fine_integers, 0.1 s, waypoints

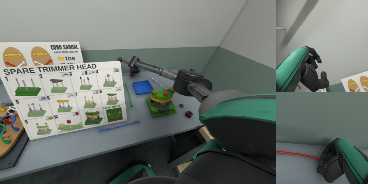R 711 -358 6, 18 6 -98, 69 -71 9, 0, tips 18 37 107, 19 52 108, 7 45 62, -10 43 56, -22 42 51. L 476 232 586, 76 0 -66, -66 0 -76, 15, tips 17 -25 107, 17 -68 108, 7 -43 75, -10 -40 66, -21 -39 60. Base. Head -30 38. Camera 126 -43 455, 60 -40 -70, -50 -86 6
71143,-35834,641,28766,11795,2994,0,1796,3706,10671,1903,5173,10822,687,4535,6250,-1014,4258,5578,-2191,4180,5112,47598,23175,58555,-17138,17114,-7790,1519,1714,-2549,10656,1720,-6808,10771,653,-4328,7451,-991,-4011,6613,-2138,-3946,5953,0,0,0,-5308,6689

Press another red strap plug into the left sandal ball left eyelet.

68556,-36934,973,27846,14456,2531,40,1905,4633,10214,2121,4295,10273,686,4556,6255,-1026,4277,5558,-2132,4110,5143,47571,23155,58564,-17070,17144,-7740,1534,1680,-2528,10661,1671,-6813,10764,652,-4329,7461,-996,-4027,6557,-2118,-3947,5957,5,-43,2,-5269,6645
